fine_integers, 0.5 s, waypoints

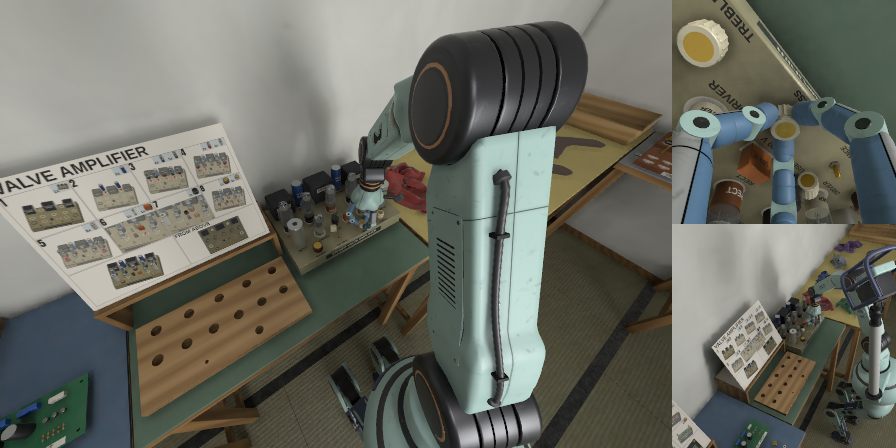R 400 -152 74, -2 5 -100, -40 92 5, 15, tips 0 -14 144, 13 8 145, -16 8 145. Base. Camera 43 169 629, 55 -34 -77, -52 -85 0
39991,-15192,7407,6383,-30692,-828,1503,0,-1351,14409,1300,775,14479,-1577,849,14519,0,0,0

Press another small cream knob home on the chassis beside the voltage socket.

39984,-15165,7504,6385,-30687,-840,2525,0,-2174,14527,1979,1149,14577,-2185,1192,14604,-7,17,0
